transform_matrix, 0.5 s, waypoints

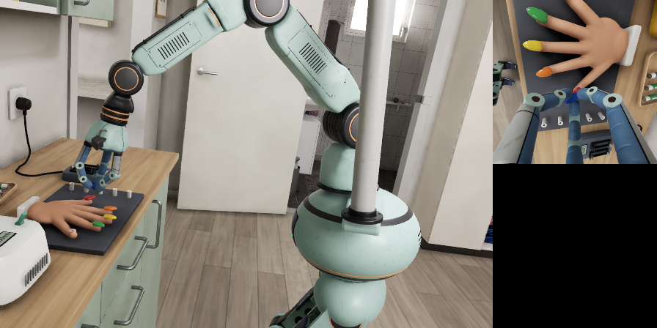R 495 346 71, 16 15 -98, 98 -18 13, 11, tips 0 -14 146, 11 6 146, -12 6 146. Camera -67 1115 431, 26 -92 -28, -94 -30 14
matrix: 0.152 0.975 0.162 0.495 0.973 -0.176 0.151 0.346 0.175 0.135 -0.975 0.071; gripper: 0.011; thumb: 0.000 -0.014 0.146; index: 0.011 0.006 0.146; middle: -0.012 0.006 0.146

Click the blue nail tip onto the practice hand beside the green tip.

matrix: 0.745 0.619 0.249 0.445 0.634 -0.773 0.025 0.435 0.208 0.139 -0.968 0.071; gripper: 0.000; thumb: 0.000 -0.010 0.144; index: 0.007 0.004 0.144; middle: -0.006 0.001 0.143
